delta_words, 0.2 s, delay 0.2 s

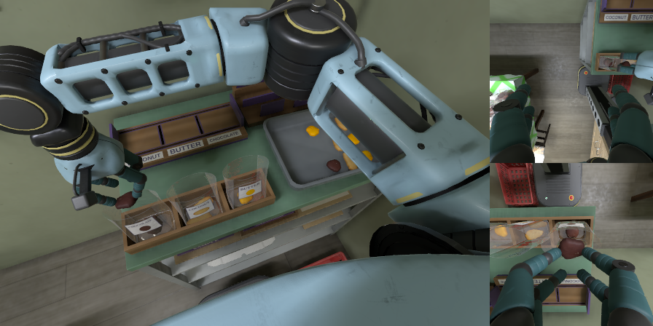R -225 378 187, 1 100 0, -94 1 -34, 28, tips 18 -22 131, 19 23 131, -19 16 130, -19 -15 130. L -393 195 81, 0 100 0, 94 0 34, 112, tips 19 66 131, 19 -66 131, -19 -66 131, -19 66 131. Base. Head -20 57. Camera 1416, 0 84 54, 100 0 0

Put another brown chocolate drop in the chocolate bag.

R left 2 down 15 near 1 tipleft 1 close 15t500503499i500494499m500500500r500500500 L right 1
